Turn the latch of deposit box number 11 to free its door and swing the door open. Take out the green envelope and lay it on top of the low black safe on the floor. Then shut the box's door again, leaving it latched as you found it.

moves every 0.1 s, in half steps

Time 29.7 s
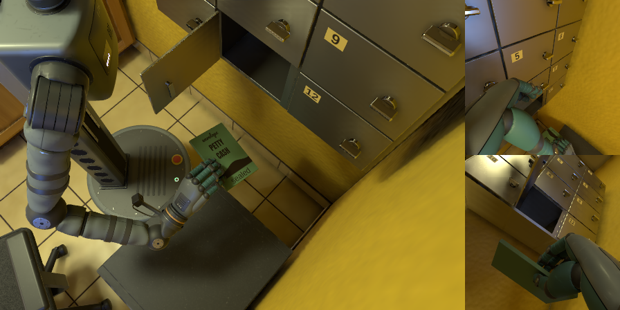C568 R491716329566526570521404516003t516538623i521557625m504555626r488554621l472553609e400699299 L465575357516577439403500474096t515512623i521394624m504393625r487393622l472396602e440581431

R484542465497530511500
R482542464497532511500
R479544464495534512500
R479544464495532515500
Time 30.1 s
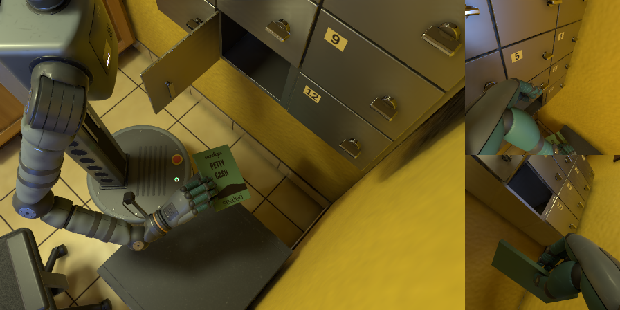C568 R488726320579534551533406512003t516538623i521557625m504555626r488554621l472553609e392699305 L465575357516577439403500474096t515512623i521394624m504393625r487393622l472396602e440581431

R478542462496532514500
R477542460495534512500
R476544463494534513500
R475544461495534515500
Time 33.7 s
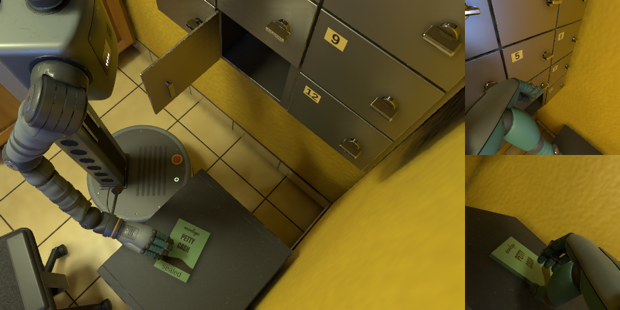C568 R453777292553583481578444472034t514522624i521571625m504571625r488570622l473570610e381699332 L465575357516577439403500474096t515512623i521394624m504393625r487393622l472396602e440581431

hold
Rt501501500m500499500
hold
R500500500
R502500499
hold
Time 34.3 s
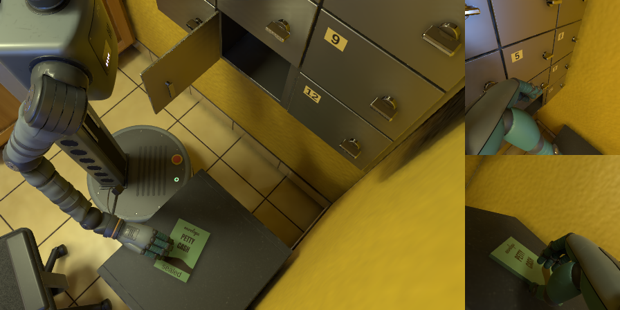C568 R454778292553583481578444472032t515523625i521570626m504570625r488571622l473573609e382699332 L465575357516577439403500474096t515512623i521394624m504393625r487393622l472396602e440581431

hold
hold
R498496501 L499496503
R498488501e501490502 L499488503e501488502
R499476503e502476503 L498476504e501476502
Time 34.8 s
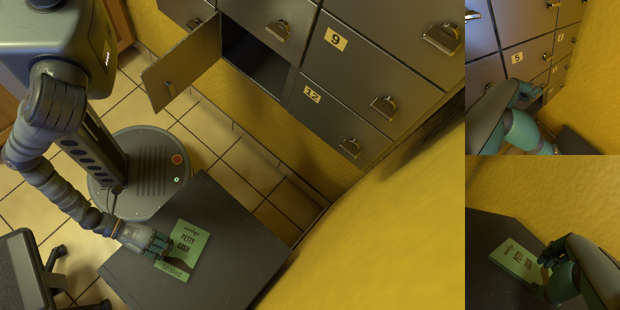C568 R454776292553583481578444472032t515523625i521570626m504570625r488571622l473573609e382698332 L465573357516577439403500474096t515512623i521394624m504393625r487393622l472396602e440580431

R501464502e501466502 L498466504e501464502
R501456502e496458500 L499456503e499460498
R498450501e494454501 L499450503e496458493
R498454501e496456500 L499454503e498460497
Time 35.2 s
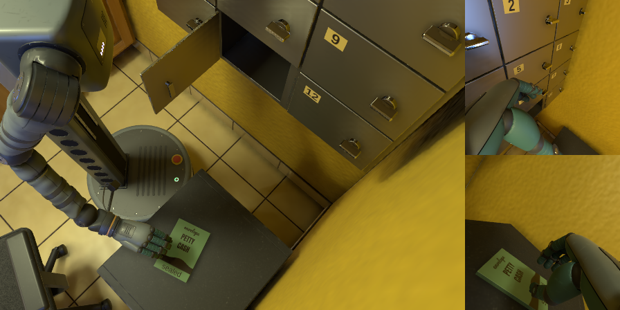C568 R454766292553583481578444472032t515523625i521570626m504570625r488571622l473573609e381689332 L465563357516577439403500474096t515512623i521394624m504393625r487393622l472396602e439572430

R498460501e500460500 L498460501e500460500
R499460503e500460500 L499460503e501460502
R501458502e500460500 L499460503e501460502
R501458502e500460500 L499458503e501460502
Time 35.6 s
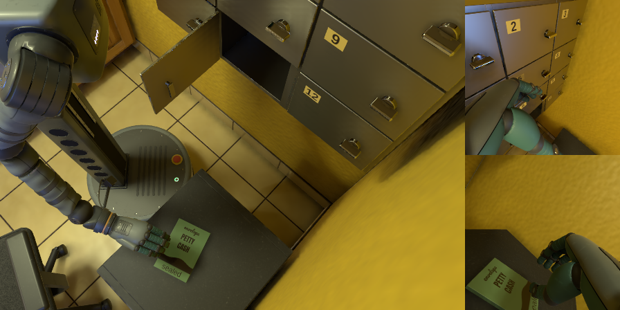C568 R454757292553583481578444472032t515523625i521570626m504570625r488571622l473573609e381680332 L465554357516577439403500474096t515512623i521394624m504393625r487393622l472396602e439563430

R498460501e500460500 L499458503e501460502
R498460501e500460500 L498460504e501460502
R498458501e498460501 L498460504e500460500
R501460502e500460500 L499460503e501460502
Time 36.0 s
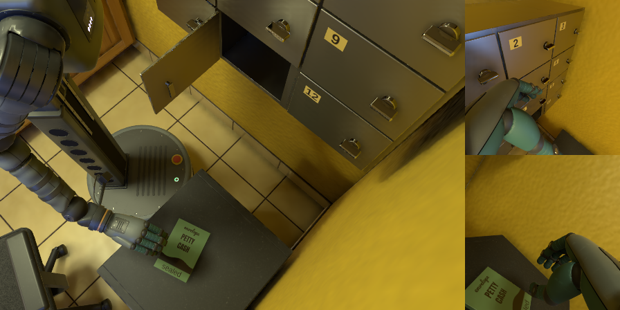C568 R454747292553583481578444472032t515523625i521570626m504570625r488571622l473573609e380671332 L465545357516577439403500474096t515512623i521394624m504393625r487393622l472396602e439554430

R499458503e500460500 L499458503e500458500
R500458500e500460500 L499460503e501458502
R498460501e502460499 L499462503e501460502
R499466503e506464499 L499466503e504460507
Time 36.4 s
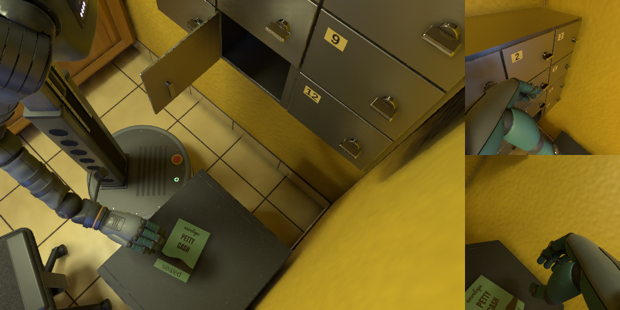C568 R454739292553583481578444472032t515523625i521570626m504570625r488571622l473573609e381662332 L465536357516577439403500474096t515512623i521394624m504393625r487393622l472396602e439545430

R499476503e510472497 L499476503e505466509
Re506486499 L498490504
hold
R500498500 L499498503
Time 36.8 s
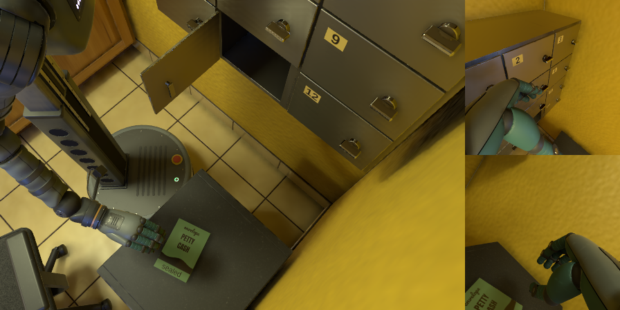C568 R454737292553583481578444472032t515523625i521570626m504570625r488571622l473573609e382658332 L465534357516577439403500474096t515512623i521394624m504393625r487393622l472396602e440540431

hold
hold
R501486518511492491500
R502474536521482484500
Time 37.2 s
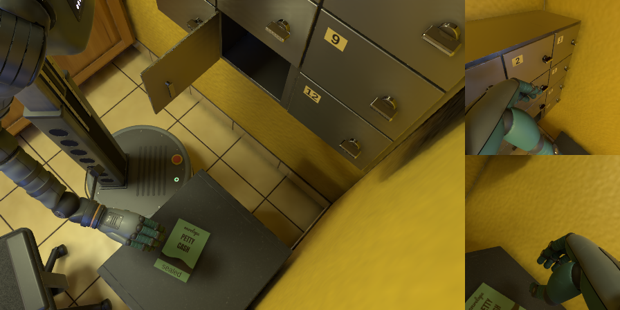C568 R454735295557581488577442472032t515523625i521570626m504570625r488571622l473573609e381658331 L465534357516577439403500474096t515512623i521394624m504393625r487393622l472396602e440540431

R502468543524480482500
R503466545526480481500
R503462549527482480500
R503460554527482480500
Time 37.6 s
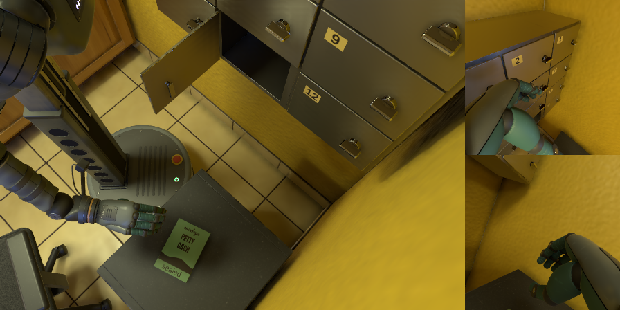C568 R455727306568572512572437471032t515523625i521570626m504570625r488571622l473573609e378654325 L465534357516577439403500474096t515512623i521394624m504393625r487393622l472396602e440540431

R503460554525480479500
R501458555525480479500
R500456556526482481500
R500454556526482481500
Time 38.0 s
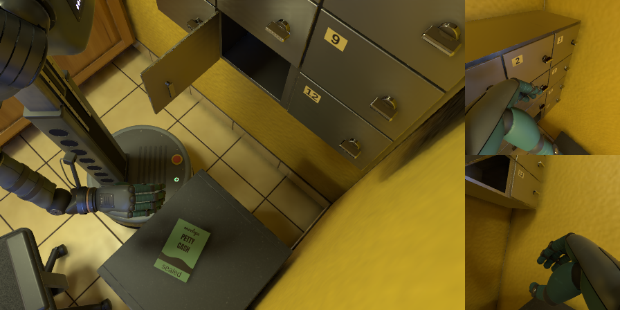C568 R456717318575556535566432468032t515523625i521570626m504570625r488571622l473573609e377653322 L465534357516577439403500474096t515512623i521394624m504393625r487393622l472396602e440540431

R498452557525480479500
R497450555525480479500e500496479
R496450553526482481500e503492468
R496448553526482481500e503494473
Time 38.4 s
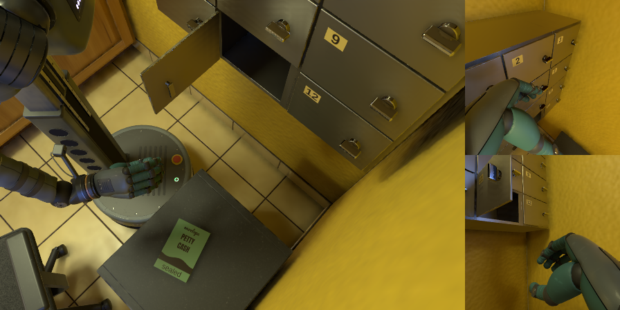C568 R455705331576536555560429463032t515523625i521570626m504570625r488571622l473573609e376651318 L465534357516577439403500474096t515512623i521394624m504393625r487393622l472396602e440540431

R496444553526480481500
R497440555528480481500
R495436556529482483500
R495434556529484486500
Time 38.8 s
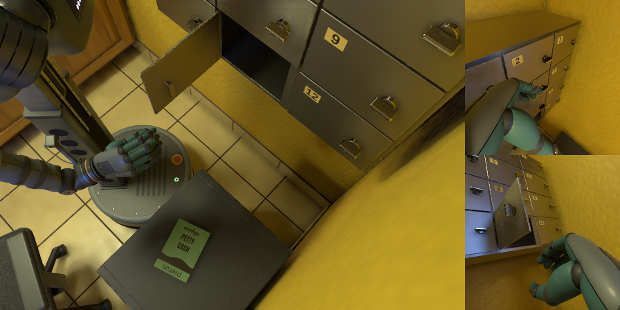C568 R454690343570512570556430456032t515523625i521570626m504570625r488571622l473573609e376650316 L465534357516577439403500474096t515512623i521394624m504393625r487393622l472396602e440540431

R496430553532484491500
R497428550535486496500
R501432538536490502500
R513438523536494507500
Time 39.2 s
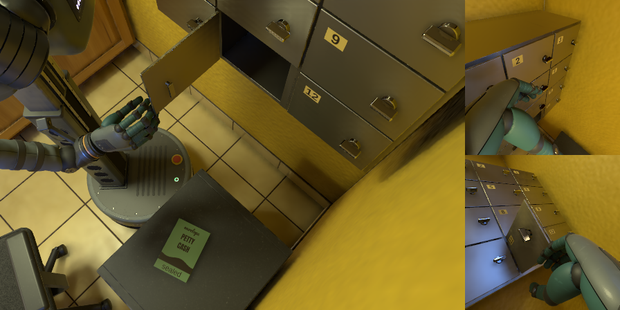C568 R454674353564491577560442444032t515523625i521570626m504570625r488571622l473573609e373646316 L465534357516577439403500474096t515512623i521394624m504393625r487393622l472396602e440540431

R534456499533500513500
R554476481529506518500
R571482475525506520500
R585484479522504522500
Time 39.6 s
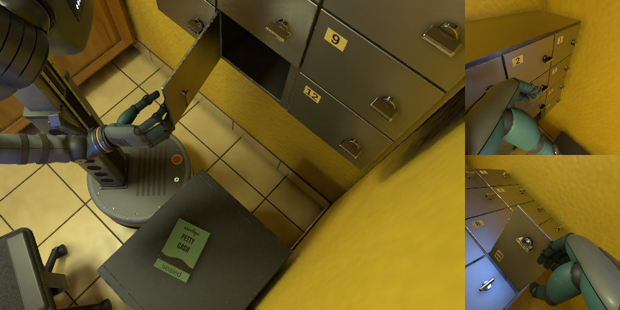C568 R468668349567484572565465432032t515523625i521570626m504570625r488571622l473573609e373646316 L465534357516577439403500474096t515512623i521394624m504393625r487393622l472396602e440540431

R586484481518504524500
R586486481514504524500
R583490480510504525500
R580492482508504526500
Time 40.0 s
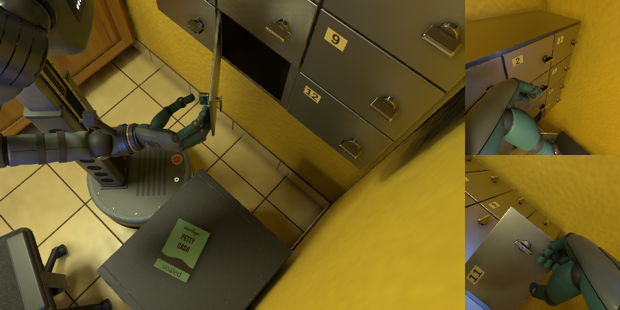C568 R487666344571489569568485428032t515523625i521570626m504570625r488571622l473573609e378651315 L465534357516577439403500474096t515512623i521394624m504393625r487393622l472396602e440540431

R577492486505502525500
R577492490504500523500
R576490495502498520500
R574486504502496515500
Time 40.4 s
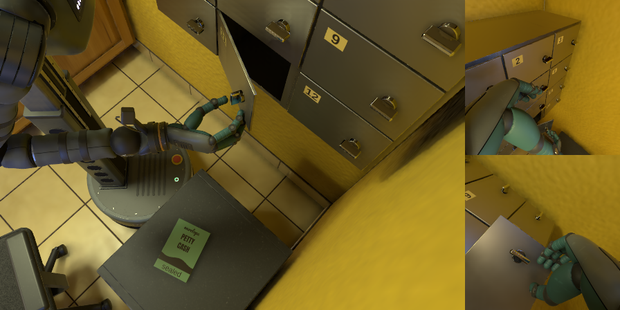C568 R504664343571498570570498429032t515523625i521570626m504570625r488571622l473573609e386659318 L465534357516577439403500474096t515512623i521394624m504393625r487393622l472396602e440540431

R565474513501496509500
R554464522499494503500
R545464525498492501500e555524503
R538470526498492501500
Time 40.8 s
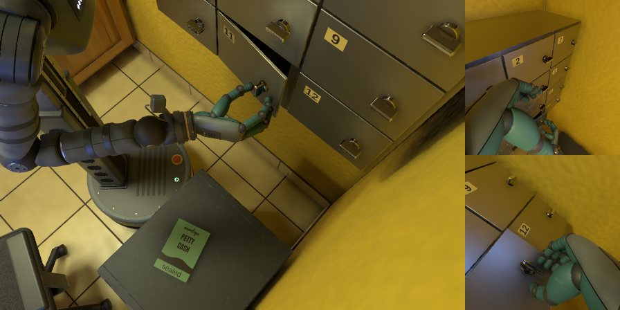C568 R516657347567500574574500433032t515523625i521570626m504570625r488571622l473573609e399667320 L465534357516577439403500474096t515512623i521394624m504393625r487393622l472396602e440540431

R530478524500492500500
R522486522500494500500
R511492512
R499498503
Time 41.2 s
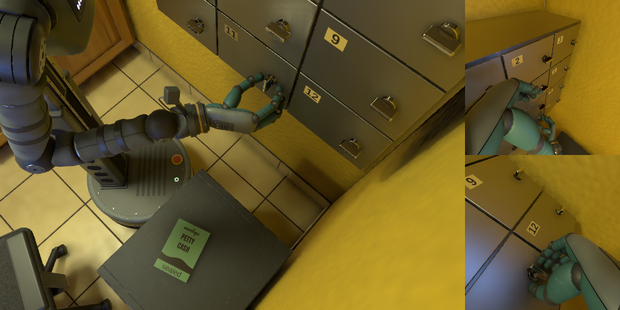C568 R520654350565500576576500435032t515523625i521569625m504570625r488571622l473573609e406669321 L465534357516577439403500474096t515512623i521394624m504393625r487393622l472396602e440540431

R492498498
R489498493
R490498494
hold
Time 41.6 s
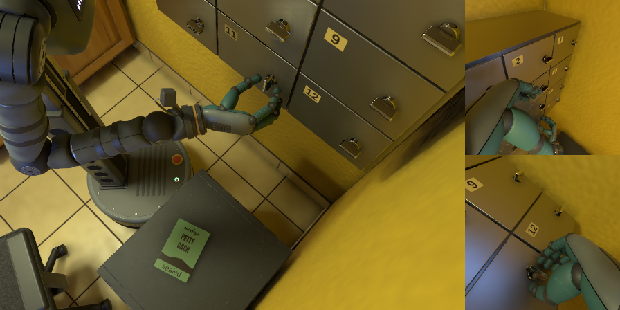C568 R519654349565500576576500435032t515523625i521570626m504570625r488571622l473573609e405668319 L465534357516577439403500474096t515512623i521394624m504393625r487393622l472396602e440540431

L497500502
R498500501
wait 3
R496500500
hold
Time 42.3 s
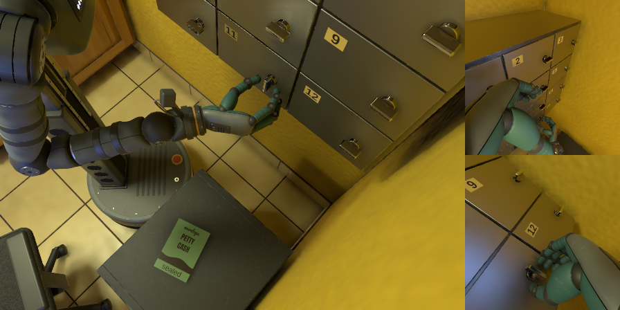C568 R519654349565500576576500435032t515523625i521570626m504570625r488571622l473573609e405668319 L465534357516577439403500474096t515512623i521394624m504393625r487393622l472396602e440540431

hold
hold
Rt501514500i501494501
Rt501515500
Rt501515499i501492500
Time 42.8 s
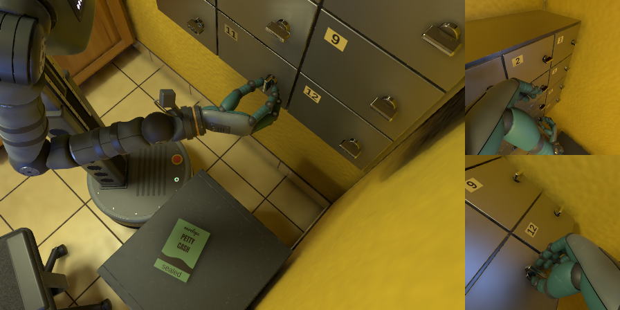C568 R519654349565500576576500435017t516535625i522565627m504570625r488571622l473573609e404668319 L465534357516577439403500474096t515512623i521394624m504393625r487393622l472396602e440540431

Ri500490498
Rt501509498i499489498
Rt501512496i499490497
Rt501514495i499489496
Rt500515495i499488496
